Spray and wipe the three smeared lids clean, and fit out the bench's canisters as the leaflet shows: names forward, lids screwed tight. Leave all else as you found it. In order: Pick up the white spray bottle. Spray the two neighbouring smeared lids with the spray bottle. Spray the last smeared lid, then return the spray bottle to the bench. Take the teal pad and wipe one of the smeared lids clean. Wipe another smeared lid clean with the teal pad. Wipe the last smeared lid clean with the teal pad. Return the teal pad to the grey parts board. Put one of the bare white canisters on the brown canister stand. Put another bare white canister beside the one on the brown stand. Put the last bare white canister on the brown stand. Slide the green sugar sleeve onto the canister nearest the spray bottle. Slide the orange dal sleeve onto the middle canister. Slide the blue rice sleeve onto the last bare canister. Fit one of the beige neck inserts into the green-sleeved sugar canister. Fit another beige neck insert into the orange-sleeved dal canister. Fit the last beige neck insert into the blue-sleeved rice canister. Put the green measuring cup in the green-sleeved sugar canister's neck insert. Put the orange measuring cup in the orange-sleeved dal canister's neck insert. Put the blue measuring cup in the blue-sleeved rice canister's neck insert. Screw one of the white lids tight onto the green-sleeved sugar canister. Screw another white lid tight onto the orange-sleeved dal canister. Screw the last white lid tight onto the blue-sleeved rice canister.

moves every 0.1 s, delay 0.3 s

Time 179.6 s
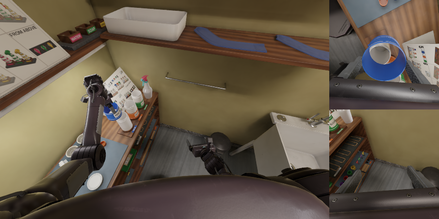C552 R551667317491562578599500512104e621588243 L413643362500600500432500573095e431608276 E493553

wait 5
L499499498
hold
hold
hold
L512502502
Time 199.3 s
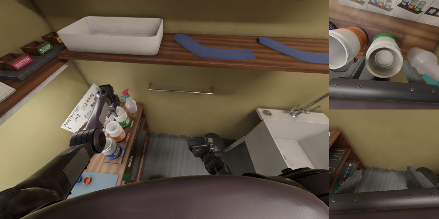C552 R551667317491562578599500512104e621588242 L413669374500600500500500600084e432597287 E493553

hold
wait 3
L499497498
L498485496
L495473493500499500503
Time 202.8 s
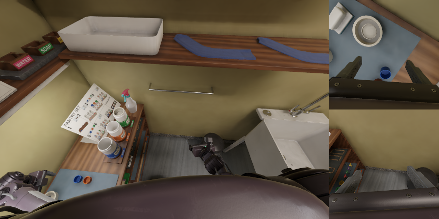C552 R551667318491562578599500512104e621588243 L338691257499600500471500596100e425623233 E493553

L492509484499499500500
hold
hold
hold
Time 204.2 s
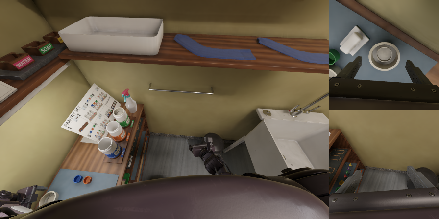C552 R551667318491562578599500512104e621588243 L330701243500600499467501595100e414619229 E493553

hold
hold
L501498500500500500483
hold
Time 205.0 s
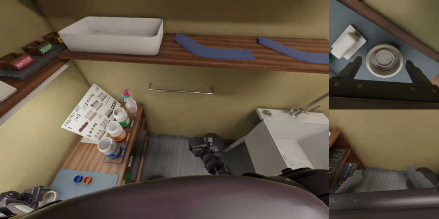C552 R551667318491562578599500512104e621588243 L330708243500600500467500594100e412618229 E493553

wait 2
L501486500500500501497
L503473503
L509470515500501501500
L515473528501501502500
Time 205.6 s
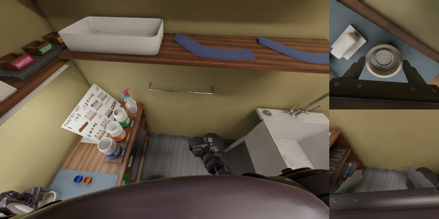C552 R551667318491562578599500512104e621588243 L330707243500600500467500594084e412618229 E493553

L519475536501500502500
L521475540501500502500
L521475541501500502500
L522475540501500502500
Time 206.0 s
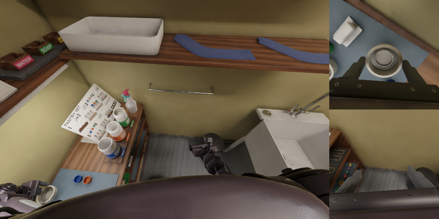C552 R551667318491562578599500511104e621588244 L334695252497600501467499595084e420621231 E493553

L523476540502501502500
L523477540
L524477541502500501500
L524477541
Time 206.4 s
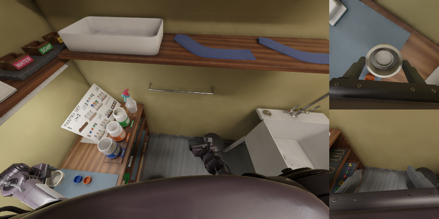C552 R551667318491562578599500511104e621588243 L344684270494600502468496595084e429624234 E493553

L525478540501501500500
L526478540502501499500
L527480540
L528480540501500499500
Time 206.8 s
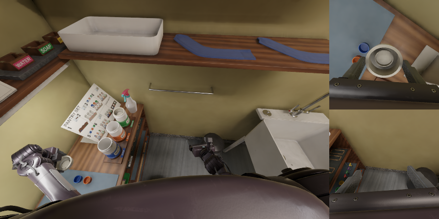C552 R551667318491562578599500512104e621588243 L354674288492600504468494595084e434624236 E493553

L528481539500501498500
L529482538
L530484538500500498500
L532485538499500498500
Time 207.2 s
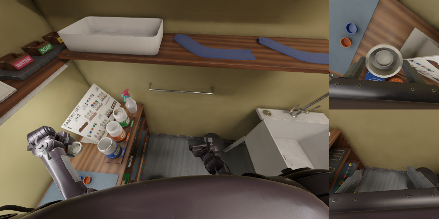C552 R551667318491562578599500512104e621588243 L367665306494600506469493595084e434624240 E493553

L533486538499501498500
L534488537499501498500
L536492535498500498500
L538496532498500498500
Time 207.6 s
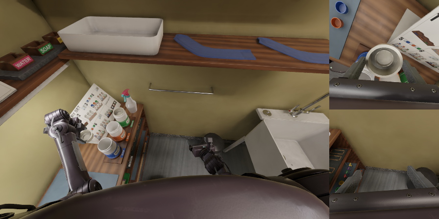C552 R551667317491562578599500512104e621588243 L380658323496600504469495595084e432622246 E493553

L535500525498501498500
L528503517
L516503507
hold
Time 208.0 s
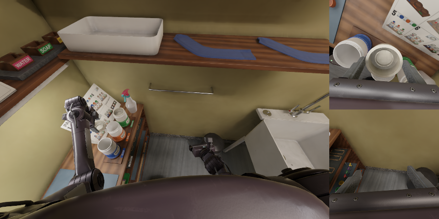C552 R551667317491562578599500512104e621588243 L396656338499600501470499595084e431620255 E493553

hold
hold
hold
hold
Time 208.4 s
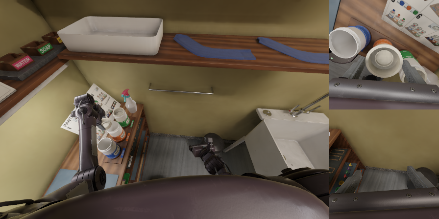C552 R551667317491562578599500512104e621588243 L402657341500600500470500595084e432619258 E493553

L500499500
L499499500
hold
hold
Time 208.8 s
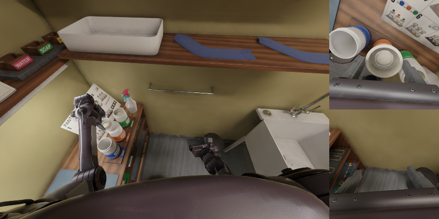C552 R551667317491562578599500512104e621588243 L402657342500600500470500595084e433619258 E493553

hold
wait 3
L510501500
L520502502
L521503503
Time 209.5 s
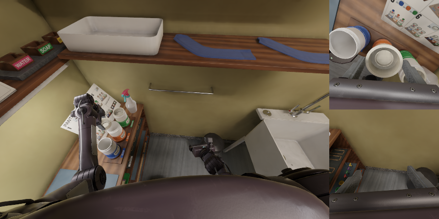C552 R551667317491562578599500512104e621588243 L402657342500600500470500595084e433619258 E493553

L516505502
L508507500
L502508499
L499509499
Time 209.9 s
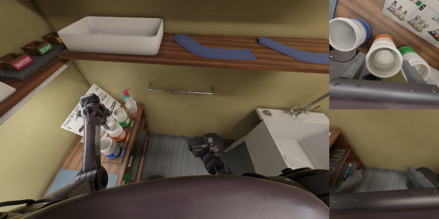C552 R551667317491562578599500512104e621588243 L409658343500600500470500595084e434619257 E493553

L499509498
L500508498
L500509499
L500509499
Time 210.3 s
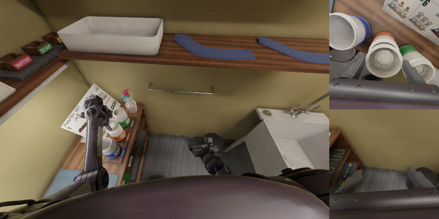C552 R551667317491562578599500512104e621588243 L410662343500600500470500595084e435620257 E493553

L500508499
L499509499
L499509499
hold
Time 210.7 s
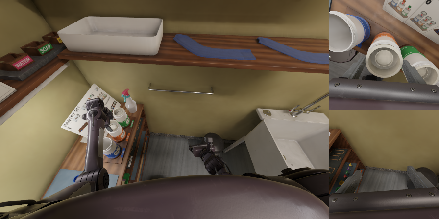C552 R551667317491562578599500512104e621588243 L410666343500600500470500595084e436620256 E493553

hold
hold
hold
L500500499500499500513
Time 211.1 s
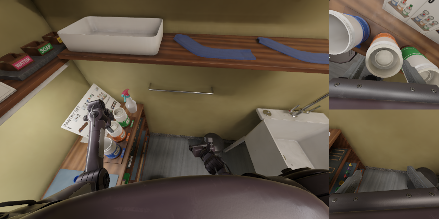C552 R551667317491562578599500512104e621588243 L410669343500600500470500595084e436620256 E493553

hold
L499499499500500500500
hold
L499497498
L499488498
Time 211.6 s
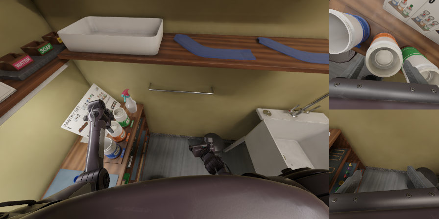C552 R551667317491562578599500512104e621588243 L410669343500600500469500595096e436620256 E493553

L495480497500502500503
L483480493500507500500
L469486487500511500500
L460494479500514500500
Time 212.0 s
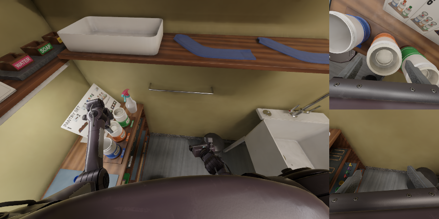C552 R551667317491562578599500512104e621588243 L410666343500600500470500595100e436620256 E493553

L457499473500516500500
L458505469500517500500
L461509467500517500500
L464513466500516500500
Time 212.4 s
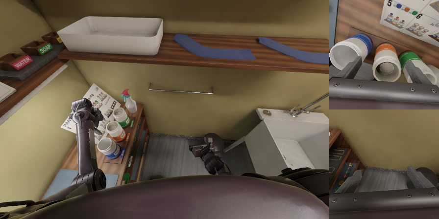C552 R551667317491562578599500512104e621588243 L396661336500600500488500599100e433620255 E493553

L465516465499516500500
L467519465499517500500
L469521464500517500500
L471524463500516500500
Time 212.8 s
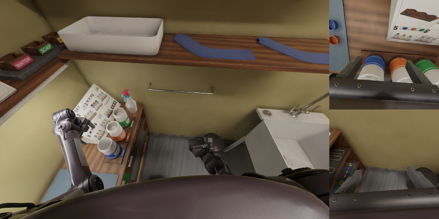C552 R551667317491562578599500512104e621588243 L379666323500600500513500599100e432621250 E493553

L473526463500516501500
L475527465500516501500e488500488
L477530466500516500500
L479533467500517500500
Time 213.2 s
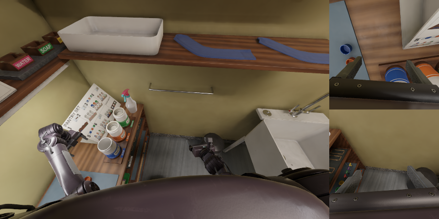C552 R551667317491562578599500512104e621588243 L366676307501600500538500593100e430622245 E493553

L482535469500516500500
L487533477500514500500
L493527485500511500500
L497515492500506501500
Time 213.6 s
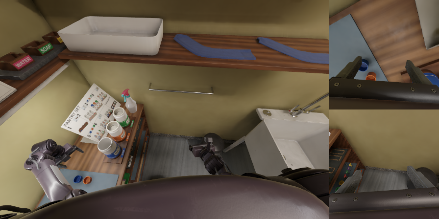C552 R551667317491562578599500512104e621588243 L356690293500600499560500580100e424622239 E493553

hold
hold
L501499500
B499500501
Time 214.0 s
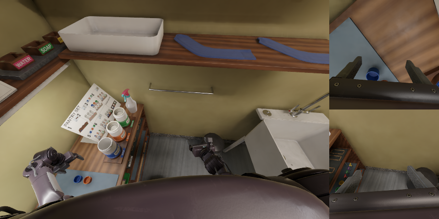C552 R551667318491562578599500512104e622588243 L353700287500600499570501571100e419621235 E493553

B492497508
B480491521
B467485534
B456480545
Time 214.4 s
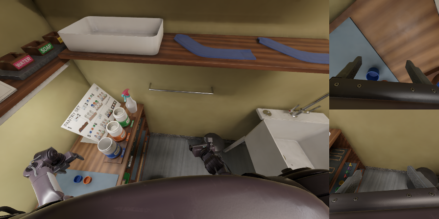C552 R551667318491562578599500512104e621588243 L353700287500600499570501571100e419621235 E493553

B449477551
L503498498501500500500 B448476554
B452478551
L500500504 B459481543
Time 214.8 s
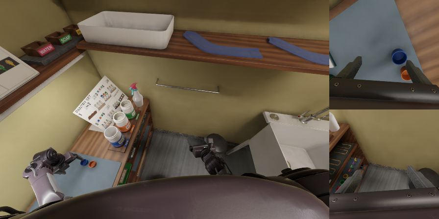C553 R552667316491562578599500511104e622588242 L353700286500600499570501571100e419621237 E493553

B470486531
B484492518
hold
hold
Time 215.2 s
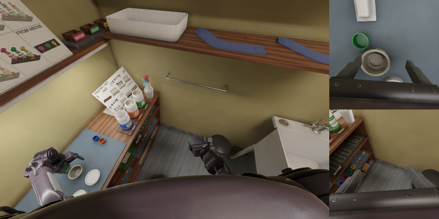C552 R551667319491562578599500511104e620588246 L352700289500600500570500571100e417621240 E493553

hold
hold
hold
hold
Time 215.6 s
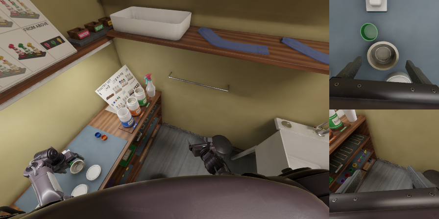C552 R551667318491562578599500512104e621588243 L352700288500600500570500571100e419621235 E493553

hold
hold
hold
hold
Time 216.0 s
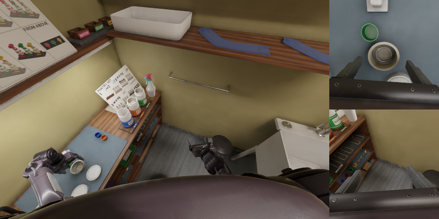C552 R551667317491562578599500512104e621588244 L353700287500600500570500571100e419621235 E493553

L500507498
L500515497
L500517497
L500515499
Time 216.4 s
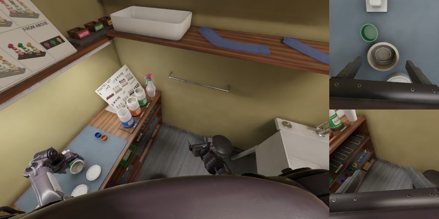C552 R551667318491562578599500511104e621588243 L353700287500600500570500571100e419621234 E493553

L500509499
L500502499
hold
L501499499500500500483
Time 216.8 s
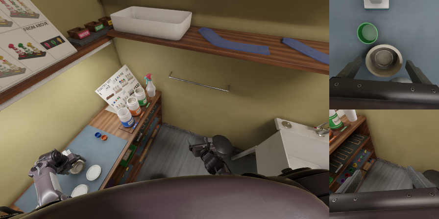C552 R551667318491562578599500512104e621588243 L353708287500600500570500571100e416620235 E493553

hold
hold
hold
hold
hold
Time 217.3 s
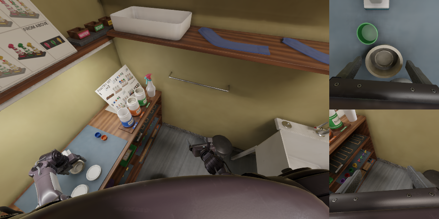C552 R551667318491562578599500512104e621588243 L352708287500600500570500571100e416619235 E493553

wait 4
L502499499
hold
L501499499
hold
hold
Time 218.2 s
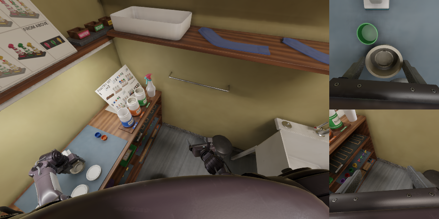C552 R551667318491562578599500512104e621588243 L352708287500600500570500571084e416620235 E493553

L501484501500500500497
L503470504
L510468516500501500500
L518473529500503500500
L522476539500504500500
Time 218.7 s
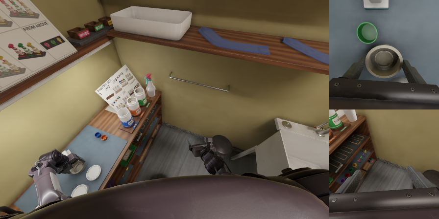C552 R551667318491562578599500512104e621588243 L353707287500600499570500571084e417620235 E493553

L523478543500504500500
L524478544500504500500
L525478543500504500500
L525479543501504499500
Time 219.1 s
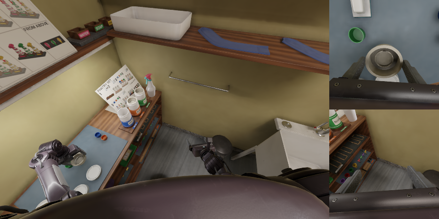C552 R551667318491562578599500512104e621588243 L359693299500600500573500569084e422621239 E493553

L525479543501503499500
L525479542500503500500
L525478543500504500500
L524477542500504500500
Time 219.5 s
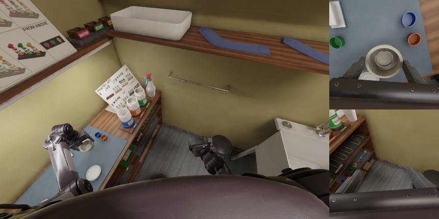C552 R551667317491562578599500511104e621588243 L370684318500600500577500564084e424620248 E493553

L524476542501504500500
L525476541501504500500
L525475541500504500500
L525474540500504500500
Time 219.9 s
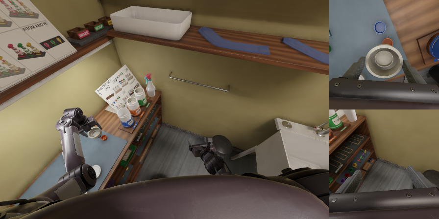C552 R551667317491562578599500512104e621588243 L381674337500600500580500560084e424616260 E493553

L524474539500504500500
L521477533501503500500
L516481525501502500500
L509489513
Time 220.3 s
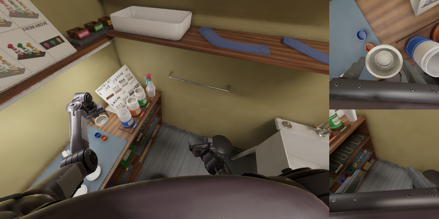C552 R551667317491562578599500512104e621588243 L392664356500600500584500555084e424608272 E493553

hold
L500500498
hold
hold
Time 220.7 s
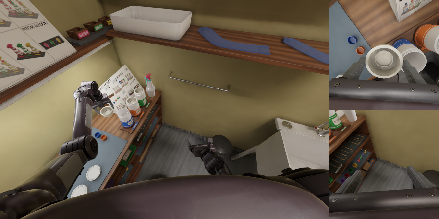C553 R551667317491562578599500512104e621588242 L399656367499600500585501552084e425601281 E493553

hold
L500499499
hold
hold
hold
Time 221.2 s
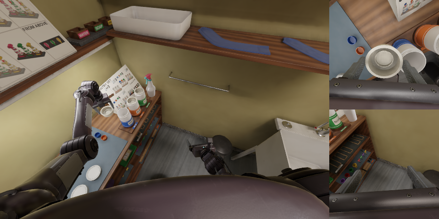C552 R551667317491562578599500512104e621588242 L399656367500600500585500552084e425601281 E493553

hold
hold
L499499498
hold
L500499498
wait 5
L511500502
L523500506
L530500508
